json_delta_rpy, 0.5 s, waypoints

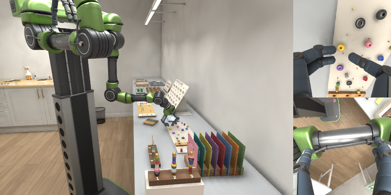R 267 -211 1560, 0 0 -100, 100 0 0, 126, tips 0 -75 146, 12 74 147, -12 74 147. L 430 408 900, 6 6 -100, 68 73 8, 23, tips 0 21 130, 12 -19 131, -12 -20 131. Base. Camera 983 -590 1437, -59 76 -27, 79 61 -1

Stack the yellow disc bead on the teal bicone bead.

{"right": {"position": {"x": 0.1, "y": 0.2, "z": 0.0}}, "left": {"position": {"x": 0.7, "y": -0.1, "z": -26.9}, "thumb": {"thumb_x": 0.0, "thumb_y": -0.1, "thumb_z": -0.1}, "index": {"index_x": 0.0, "index_y": -0.1, "index_z": -0.1}, "middle": {"middle_x": 0.0, "middle_y": -0.1, "middle_z": -0.1}}, "base": {"forward": 0.0, "left": -0.3, "turn_left": 0.0}}
